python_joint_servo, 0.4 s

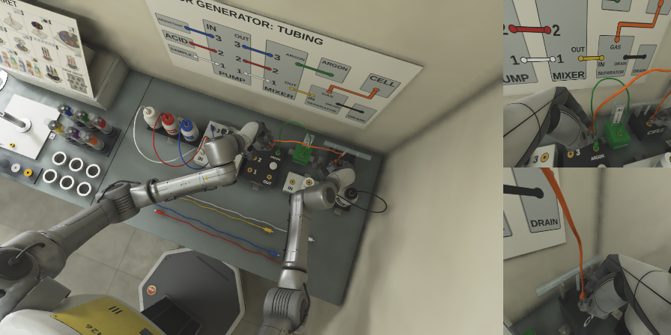R joints 35 11 -30 52 -18 -41 108, 822 -180 106, 45 35 -82, 69 -72 7, 0, tips 16 38 135, 17 61 137, 7 48 68, -11 47 60. L joints 27 13 -35 89 4 -57 79, 716 47 190, 20 -54 -82, -94 -34 0, 1, tips 16 -38 135, 18 -61 136, 7 -49 67, -12 -47 60. Torso joints 922. Base. Camera 409 -96 1231, 19 14 -97, 58 -81 0
right.servo_j([0.606, 0.186, -0.528, 0.899, -0.320, -0.709, 1.881])
right.gripper.move(0.000)
right.move_thumb(0.016, 0.038, 0.135)
right.move_index(0.017, 0.061, 0.137)
right.move_middle(0.007, 0.048, 0.068)
right.move_ring(-0.011, 0.047, 0.060)
left.servo_j([0.467, 0.234, -0.603, 1.555, 0.072, -0.999, 1.373])
left.gripper.move(0.001)
left.move_thumb(0.016, -0.038, 0.135)
left.move_index(0.018, -0.061, 0.136)
left.move_middle(0.007, -0.049, 0.067)
left.move_ring(-0.012, -0.047, 0.060)
torso.move(0.922)
base.move(0.000, 0.000, 0.000)

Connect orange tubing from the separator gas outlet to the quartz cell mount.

right.servo_j([0.610, 0.178, -0.528, 0.859, -0.341, -0.680, 1.903])
right.move_thumb(0.022, 0.052, 0.130)
right.move_index(0.019, 0.046, 0.132)
left.servo_j([0.468, 0.234, -0.603, 1.554, 0.072, -0.998, 1.372])
left.gripper.move(0.000)
left.move_thumb(0.012, -0.051, 0.131)
left.move_index(0.020, -0.049, 0.132)
